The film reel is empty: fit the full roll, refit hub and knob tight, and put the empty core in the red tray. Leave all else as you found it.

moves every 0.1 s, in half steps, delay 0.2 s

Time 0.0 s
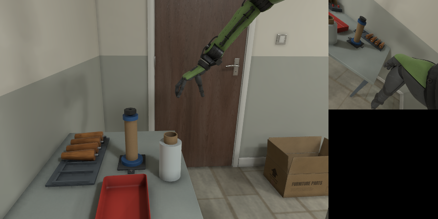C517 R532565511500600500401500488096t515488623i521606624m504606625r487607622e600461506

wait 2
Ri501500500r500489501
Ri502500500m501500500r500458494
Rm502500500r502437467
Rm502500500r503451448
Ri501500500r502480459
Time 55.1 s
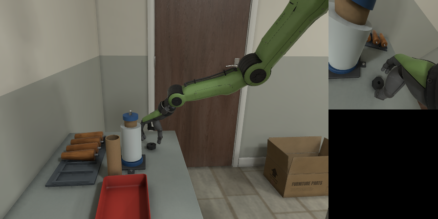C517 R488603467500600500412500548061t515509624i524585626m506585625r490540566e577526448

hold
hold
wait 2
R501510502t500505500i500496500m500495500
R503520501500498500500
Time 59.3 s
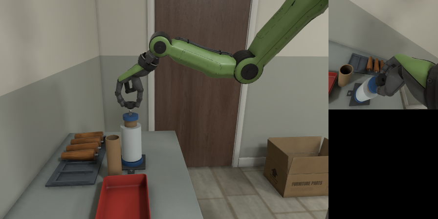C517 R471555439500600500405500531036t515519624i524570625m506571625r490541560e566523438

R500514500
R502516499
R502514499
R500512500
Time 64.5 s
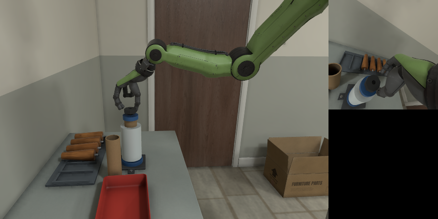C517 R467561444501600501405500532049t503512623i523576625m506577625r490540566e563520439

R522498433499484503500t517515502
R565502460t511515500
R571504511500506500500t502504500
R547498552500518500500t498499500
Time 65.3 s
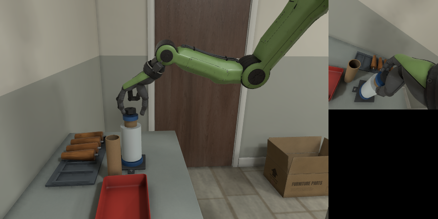C517 R475560436499600500404499528054t515517624i525582625m508590627r490540566e572527438

Ri498492499m498479496
R516502510501504497500i497490499m498476495
R524502530501512497500i497488499m499475495
R529502557499522498500i497487499m499474494
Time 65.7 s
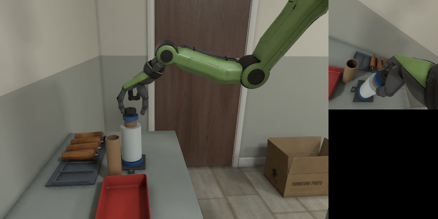C517 R475560437499600500404499529055t515517624i525584625m506588626r490540566e572527438

R494500559499520498500i497483499m500478494
R442500541i498484499m501499500
R427498497499494498500i500499500m501512504
R448504450501482497500i501506501m501513504
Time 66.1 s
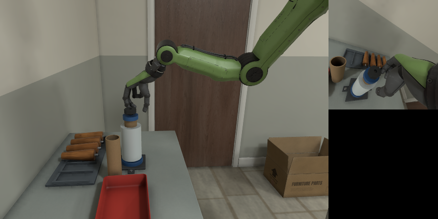C517 R473560448499600499408499539035t515516624i522570624m505563621r490540566e568523442

R470502428500476500500i502507501m500509502
R481498420499476503500t512506501
R518496430500482504500t518515502
R560502456501490502500t513516500i500501500
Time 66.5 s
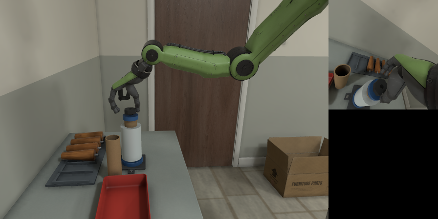C517 R466561436501600499403501525056t508505624i524576625m506577625r490540566e562520434

R571506506500506500500t503504500
R551498555500520500500t498499500
R534498575500526500500t496497500
R527504583501528497500m497487498
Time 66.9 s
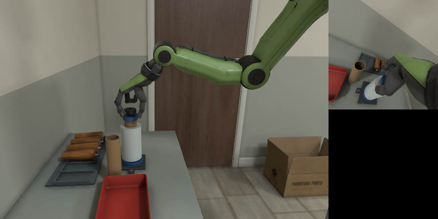C517 R475560434499600499403499526049t517519624i524577625m509589627r490540566e572527436

R490504573501522497500i497491500m498483498
R442502550i497487499m500493499
R430496500500494500500i499496499m500500501
R451500449500482500500i501500500m500502500
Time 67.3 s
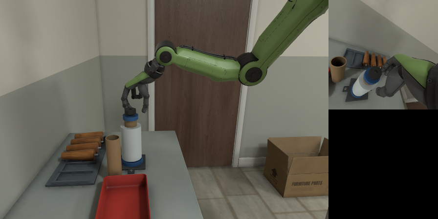C517 R472561448499600499408500539044t515517624i524577625m506575625r490540566e568523442

R469500426500476500500i500502500m500502500
R479498419498476501500t512504502
R518496430499482503500t517514502i500501500
R560500456501490502500t514517500
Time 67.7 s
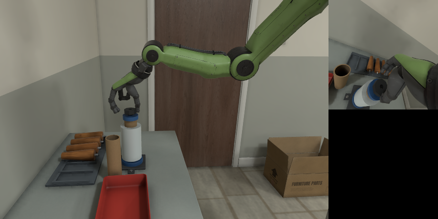C517 R466561436501600499403501525058t507504624i523577625m506577625r490540566e562520434

R573506506500504500500t503505500
R552500554498520501500t499499500
R534498575499526498500
R527504583501528497500t498498500m497487498
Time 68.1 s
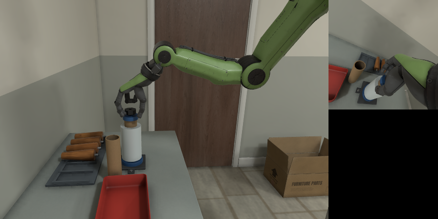C517 R475561433499600499403499526050t517519624i524578625m510589627r490540566e572527436

R490504577501522497500i497493500m497482498
R449502558t499499500i495487500m498488498
R437494503500496500500m500499500
R455500451502482499500i499500500m500503501
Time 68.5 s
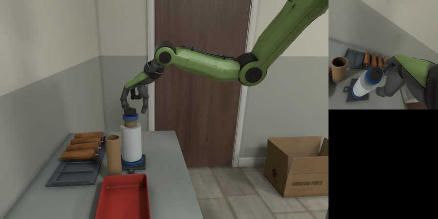C517 R472561448499600499408500539044t515516624i524577625m506574625r490540566e568523442

R469502426504472500500
R480498421504468500500t510503501
R515496429509466500500t522506503
R550494445513468500500t530511505
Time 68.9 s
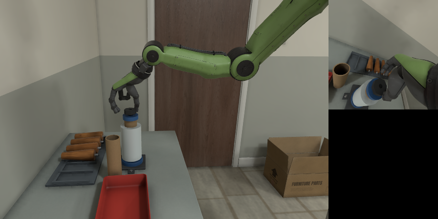C517 R466562438501600503402501521053t490509620i523577625m506577625r490540566e562520435

R555498494521474498500t519512501
R538500539524480499500t502502500
R507500553522480500500t496498500
R482502536522476500500
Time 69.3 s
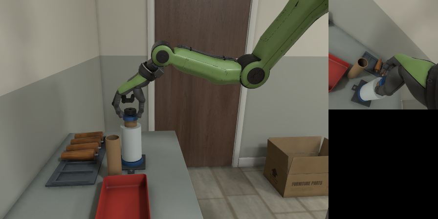C517 R474561433499599517400499501044t520519624i523577625m507579626r490540566e570526435

R482504514521476501500
R492500497514480502500m500498499
R500500496510488502500
R501498497
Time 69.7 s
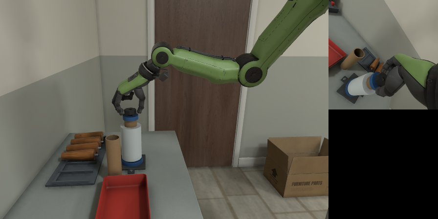C517 R471561439495595530401500484046t515516625i523577625m506577625r490540566e569525436

R500500500
hold
hold
R501500497500500500500
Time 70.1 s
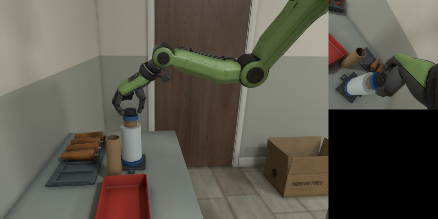C517 R472561439494595531402500482046t515516625i523577625m506577625r490540566e570526436

R501500497
R501500497
hold
hold
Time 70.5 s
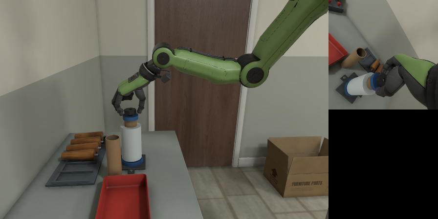C517 R472561438494595531402500482046t515516625i523577625m506577625r490540566e570526436

Rt500505500i500495500m500496500
hold
R502502499t500505500i500495500m500496501
Rt499500500i500495500m500496501
Rt500499500i500495500m500501500
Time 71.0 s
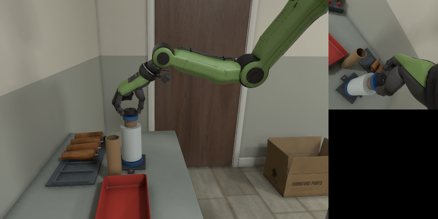C517 R472561438494595531402500482038t515520625i523573625m506573625r490540566e570526435

Rt500508499i500498500m500497499r500500499
Rt502521495i499493498m500491497r500500497
R500500500t503530491i499488497m500487496
Ri499487496r500500497
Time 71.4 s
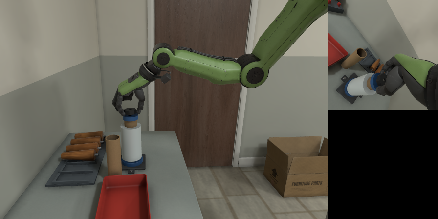C517 R472561438494595531402500482036t515521625i523571626m506572625r490540566e570526435

Rt502529491i499485496m499485495r500500497
Ri498484496r500500497
Rt503532489i498483495m499484494r500500497
Rr500501497
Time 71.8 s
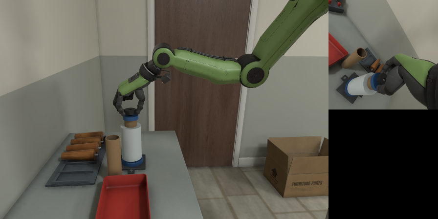C517 R472561438494595531402500482034t516522624i524571625m506571625r490540561e570526435

Rr500501497
R498500501495506498500
R498498501487518497500
R497498504481528498500r500501499
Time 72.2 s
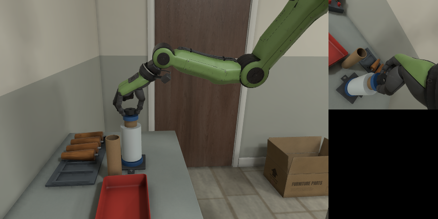C517 R472561438494595531402500482033t516522624i524571625m506571625r490541558e569526435

R498498505479530499500
R498498505479530499500
R498498505480530501500t506533489r500501499
R501498506480530501500
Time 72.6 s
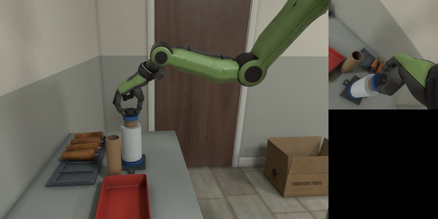C517 R471561438500598518400500501033t513522624i524569625m506571625r490542556e568524436

R501498506481530503500
R502500504486522503500
hold
hold
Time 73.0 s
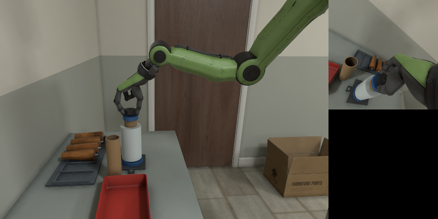C517 R471561438501600504403500522033t514522624i524569625m506571624r490543556e568524437

hold
R502500504492514502500
R502500504484526504500t507533488
R505500504480530506500
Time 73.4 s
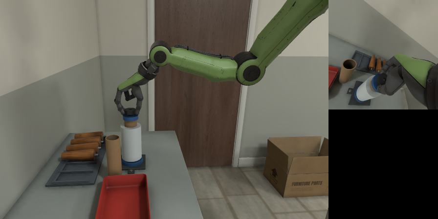C517 R471561438500600502403500525033t513522624i524569625m506571624r490543556e568524437

R505500504480532508500
R505500504479532511500
R505500504479530511500
R505500504486520507500
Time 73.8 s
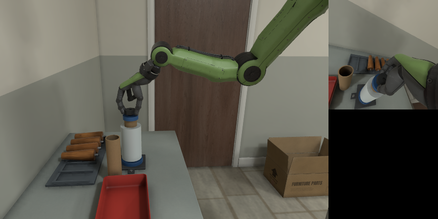C517 R471561439494599489411500546033t514523624i524569625m506572624r490543556e570525439

R504500503493510504500t509533488
hold
hold
R504500503493510504500
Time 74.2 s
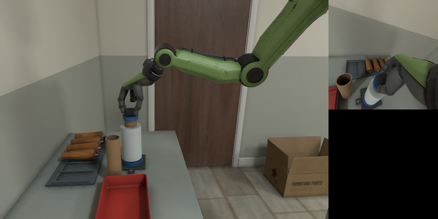C517 R471561439487597482417500556033t513523624i524569625m506572624r490543556e572526440

R506500504488516508500
R506500504492512506500t510533488i497484495
hold
hold
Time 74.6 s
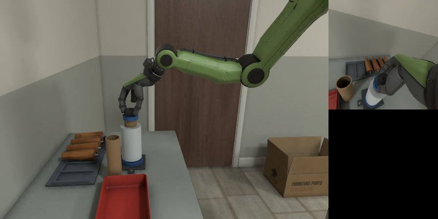C517 R471561439483596478421500561033t513523624i525569625m506573624r490543556e573527440

Rt508525493i497488497m499487497
R504498503t503509498i499496499m500495499
Rt500499500i500501500m500501500
R503498501t500498500i500502500m500502500
R502498499508492494500t500497500i500503500m500503500
R499498498516480487500t500497500i500503500m500503500
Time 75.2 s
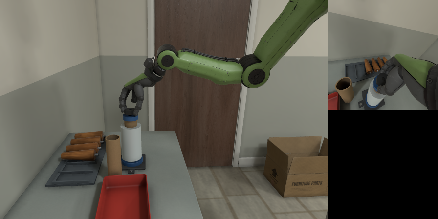C517 R472561439482596477421500562037t513521624i524572626m506575625r490543556e573527440

R498498496520472487500t501494500i500506500m500506500r500498504
R495498496521470489500i499505500m500503500r500499505
R497500495520470490500t502498500i499502500m500499500r500499505
R498498496520470490500t501500500r500499506
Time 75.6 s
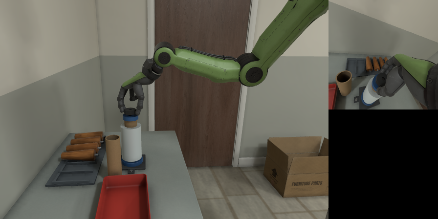C517 R472561439494599488411500546048t514516624i524578626m507580625r490541559e570525439

R500500496519470493500r500499505
R497500495520470494500
R499500494520470494500r500500502
R500500496519470497500
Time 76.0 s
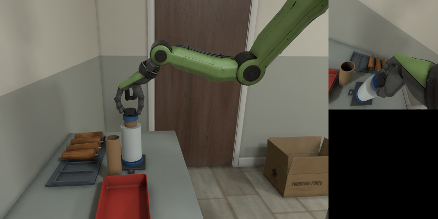C517 R472561439501600503403500526047t515516624i524578626m506578625r490540565e568524437

R500500496520470499500
R501500497520470499500
R501500497517474498500
R501500497513480500500
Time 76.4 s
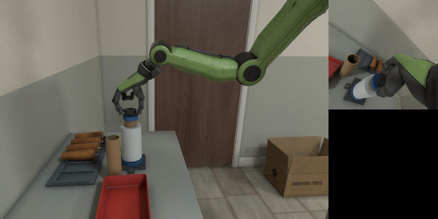C517 R471561438500599517400500503047t515516624i524578626m506578625r490540566e568524436

R501500497507488501500
hold
hold
hold
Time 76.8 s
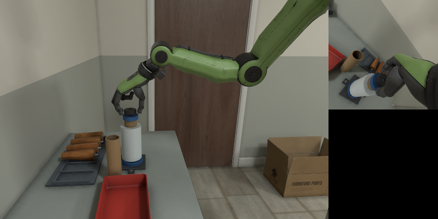C517 R472561438498597524400500493047t515516624i524578626m506578625r490540566e568525436

hold
hold
R498500501
hold
R500500500500500500500
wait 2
R500500500t500505500i500495500m500496500
R500502500
Rt500505500i500494500m500496500
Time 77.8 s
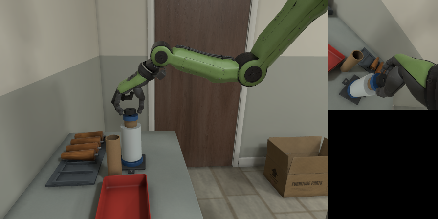C517 R472561438498597523400500494045t515517624i524576626m506577625r490540566e568525436

Rt500504500i500494500m500496500
Rt500499500i500494500m500496501
Rt500501500i500498500m499500500
Rt501514497i499494498m500495498r500500498
Rt502527493i499488496m500490496r500500497
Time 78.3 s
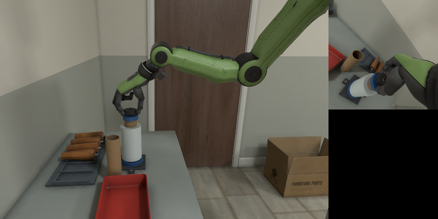C517 R471561438498597523400500494037t515519625i524570626m506572626r490540566e568525436

Rt503533489i498484495m500486495r500500497
R500500500r500500497
Rt503532490i498482495m499485495r500500497
Rr500500497
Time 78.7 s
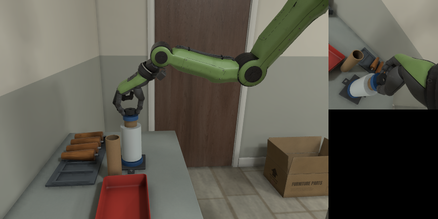C517 R472561438498597523400500494033t515522624i524570625m506571625r490541563e568525436

R498500501500502500500r500500497
R499500503493512499500
R499500503484524499500r500501497
R500500504480530501500
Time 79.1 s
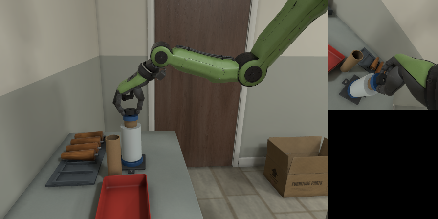C517 R472561438499598521400500497033t515522624i525569625m506571625r490541559e568525436

R500500504480530501500
R501500506481530503500t507532489i497485496r500501499
R502500508481530503500
R502500508482528505500t512532489m499484495r499501499
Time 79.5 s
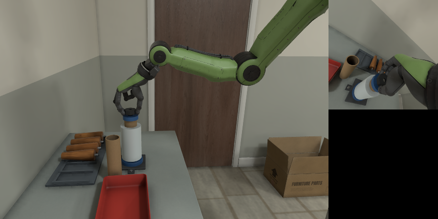C517 R471561438501600507402500518032t509522624i525568625m507572625r490542557e567524437

R502500508484526504500
Rt514532489
hold
Rt515532489i497485495
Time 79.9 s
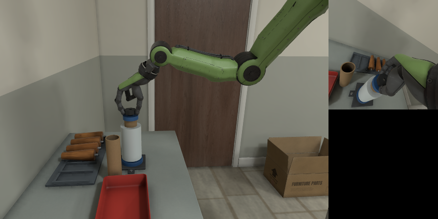C517 R471561438499600497406500533032t508523624i525568626m507572625r489543556e568524438

hold
R503500505t513525493i497488496m499487496
R503498505t504509499i499496499m499495499
R503496505t499499500i500501500m500501500
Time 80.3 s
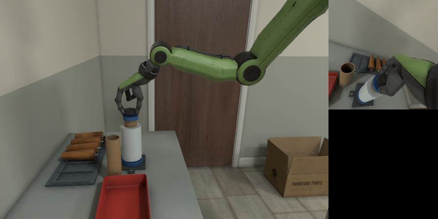C517 R471561438499600497406500533033t509522624i525568626m507572625r489543556e568524438

R503494505498504501500t499498500i500502500m500502500
R502490504t500497500i500503500m500503500
R501478502500502500500t500497500i500503500m500503500
R498468496t503489500i500513499m500511500r500498504
R490476476500494500500t505489500i499516499m499511500r501499505
